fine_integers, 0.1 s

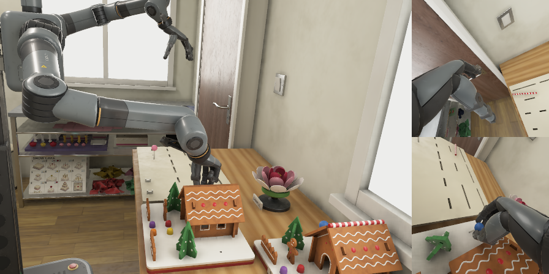R 463 -529 81, -1 0 -100, 87 50 -1, 18, tips 17 29 123, 25 64 124, 6 62 125, -14 43 57. L 606 36 428, 0 0 -100, -100 0 0, 96, tips 17 13 122, 29 -106 123, 6 -107 125, -18 -107 121. Base. Camera 28 -1312 513, 46 84 -29, 88 -46 8
46270,-52869,8106,-15717,-27109,99,1789,1702,2863,12338,2503,6356,12401,560,6247,12467,-1353,4264,5670,60568,3573,42846,22218,-22211,-10,9600,1685,1264,12196,2906,-10597,12349,560,-10689,12459,-1799,-10703,12099,0,0,0

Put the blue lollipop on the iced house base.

46596,-52707,7888,-15606,-26935,891,296,1770,3679,12130,2507,6125,12372,560,5719,12283,-1342,4256,5672,60578,3592,42840,22216,-22210,-7,9600,1684,1263,12196,2906,-10597,12349,560,-10689,12459,-1799,-10703,12099,1,-3,-1
